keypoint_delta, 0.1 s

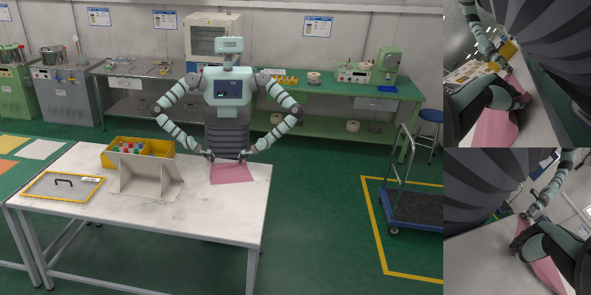R -69 1214 1916, 25 97 0, 97 -25 -2, 0, tips 9 37 103, 18 45 105, 3 51 106. L 143 1213 1909, -25 97 1, 97 25 -3, 0, tips 11 -36 105, 18 -43 106, 3 -45 107. Base. Camera 1232, 0 50 87, 100 -1 0

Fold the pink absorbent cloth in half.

R497500495473504502495503501t505488502i500508501m501500499 L502500498518502499518505499t502504499i499496500m501500498 B500500500
